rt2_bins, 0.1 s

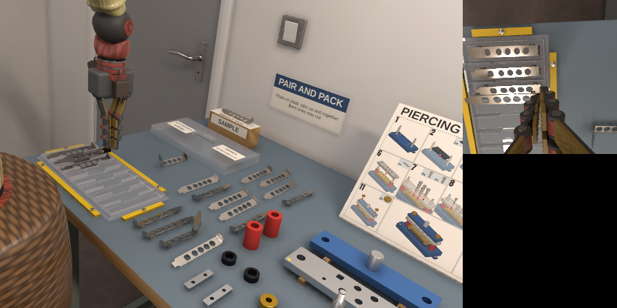R 419 189 60, 0 0 -100, 100 1 0, 0. Base. Camera -69 -593 485, 70 57 -42, 68 -72 16

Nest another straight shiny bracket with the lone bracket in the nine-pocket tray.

0 127 130 124 128 126 128 255 128 128 128
